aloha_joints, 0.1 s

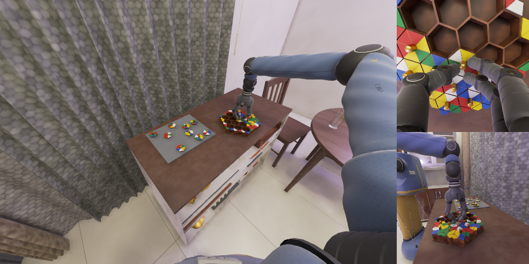R joints 103 44 -118 74 -74 15 73, 897 -468 60, 0 2 -100, 67 74 1, 8, tips 0 -16 176, 15 17 178, -15 11 176. Torso joints 659. Base. Head -10 42. Camera 140 -22 661, 73 -13 -67, -17 -98 0
[1.799, 0.761, -2.060, 1.296, -1.283, 0.253, 1.271, 0.05, 0.000, -0.016, 0.176, 0.015, 0.017, 0.178, -0.015, 0.011, 0.176, 0.659, 0.000, 0.000, 0.000, -0.175, 0.734]

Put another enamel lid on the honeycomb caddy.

[1.801, 0.763, -2.059, 1.298, -1.285, 0.253, 1.272, 0.07, 0.000, -0.018, 0.175, 0.015, 0.018, 0.178, -0.015, 0.012, 0.176, 0.659, 0.000, 0.000, 0.000, -0.174, 0.734]
